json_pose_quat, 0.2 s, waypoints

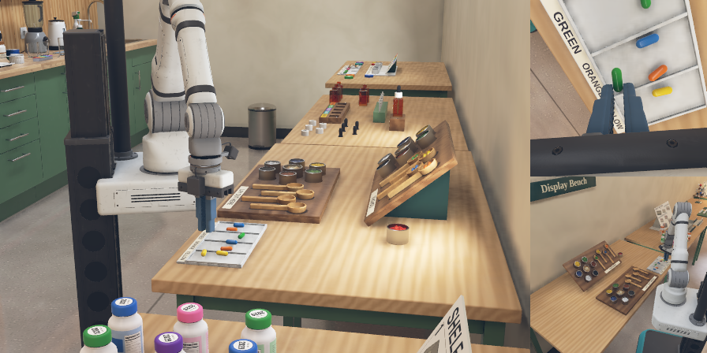R 130 -475 55, -1 -2 -100, 78 -62 0, 9. Base. Camera 58 -1883 541, 13 96 -26, 99 -14 -1
{"arm": {"position": [0.130, -0.475, 0.055], "rotation": [0.006, 0.900, 0.436, -0.009], "gripper": 0.009}, "base": [0.000, 0.000, 0.000]}

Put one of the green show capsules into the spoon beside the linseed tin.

{"arm": {"position": [0.155, -0.439, 0.074], "rotation": [0.020, 0.892, 0.449, -0.040]}}
